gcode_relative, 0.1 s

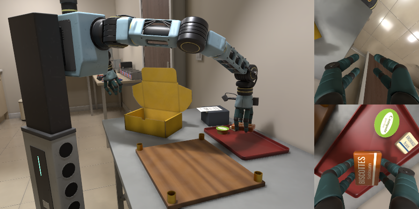R 393 -607 68, 0 0 -100, 100 9 0, 52, tips 19 -32 131, 19 36 131, -19 35 131, -19 -33 131. L 419 160 145, 20 -11 -97, 3 99 -11, 32, tips 19 24 131, 19 -24 131, -19 -24 131, -19 24 131. Base. Camera -570 -871 401, 79 57 -24, 58 -81 -4

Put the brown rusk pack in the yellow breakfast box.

T1 G91 G1 X-4.9 Y7.5 Z17.0 A0.1 B0.0 C4.0 S37.0
T2 G91 G1 X0.0 Y0.0 Z0.0 A0.0 B0.0 C0.0 S32.3
